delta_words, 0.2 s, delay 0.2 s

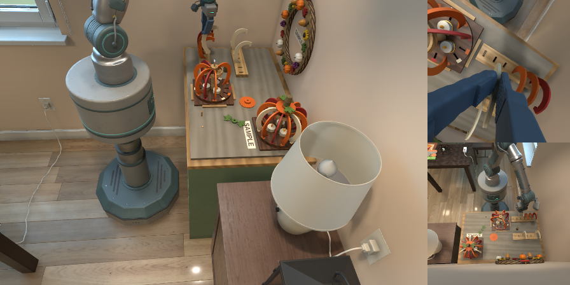R 2 702 1258, -4 100 0, -34 -1 94, 5. Base. Camera 1755, 5 77 63, 100 -6 0

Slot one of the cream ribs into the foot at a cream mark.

R right 36 up 42 near 98 tipaway 1 ccw 39 tipright 1 close 5 B500500500
